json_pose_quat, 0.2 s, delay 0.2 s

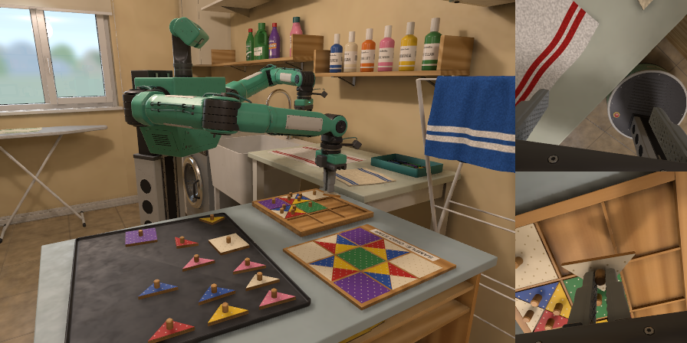R 680 -25 82, -1 -1 -100, 81 -59 0, 11. L 406 413 221, 0 0 -100, 0 -100 0, 110. Base. Camera 1021 -1093 439, -48 84 -26, 87 50 -1
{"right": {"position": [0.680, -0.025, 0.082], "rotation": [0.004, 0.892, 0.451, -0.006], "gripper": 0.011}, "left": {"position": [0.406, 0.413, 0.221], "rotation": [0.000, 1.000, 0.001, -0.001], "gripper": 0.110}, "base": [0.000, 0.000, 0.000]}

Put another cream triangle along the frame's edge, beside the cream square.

{"right": {"position": [0.689, 0.032, 0.069], "rotation": [0.003, 0.868, 0.496, -0.002], "gripper": 0.000}, "left": {"rotation": [0.000, 1.000, 0.001, 0.000]}}
